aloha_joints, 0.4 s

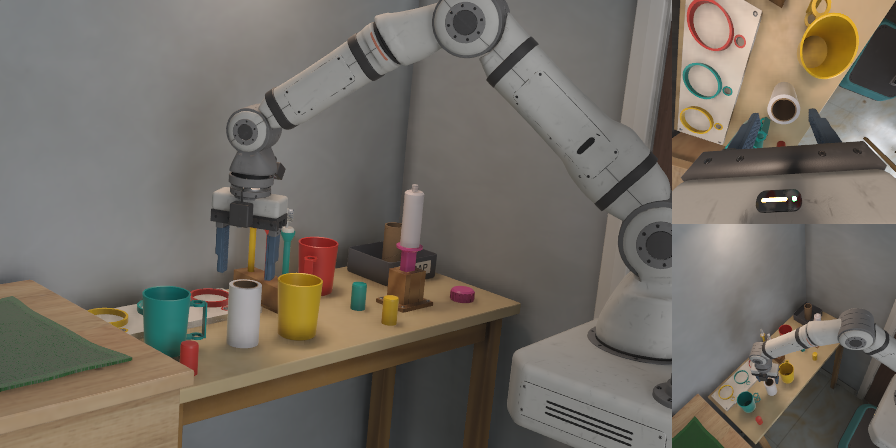R joints -25 43 84 0 53 -90, 621 258 127, 0 0 -100, -91 -42 0, 70. Torso joints 504. Base. Camera -602 1440 645, 64 -73 -25, -74 -67 7
[-0.431, 0.744, 1.473, -0.001, 0.920, -1.572, 0.63, 0.504, 0.000, 0.000, 0.000]

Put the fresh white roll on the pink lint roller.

[-0.428, 0.808, 1.488, -0.001, 0.841, -1.575, 0.63, 0.504, 0.000, 0.000, 0.000]
